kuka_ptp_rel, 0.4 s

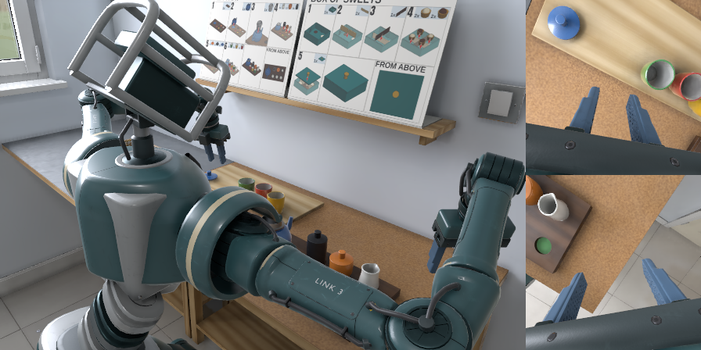R joints 73 94 -51 104 -75 98 -31, 363 -469 187, 19 18 -97, 70 -72 0, 72. L joints 125 64 -116 109 -87 82 57, 469 322 150, 26 5 -96, 24 -97 1, 36. Torso joints 266. Base. Camera -332 -639 631, 67 63 -40, 69 -72 1

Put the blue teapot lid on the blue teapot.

L: PTP_REL {A1 -3.80, A2 3.55, A3 -0.82, A4 -9.52, A5 -2.65, A6 -1.93, A7 -6.80}
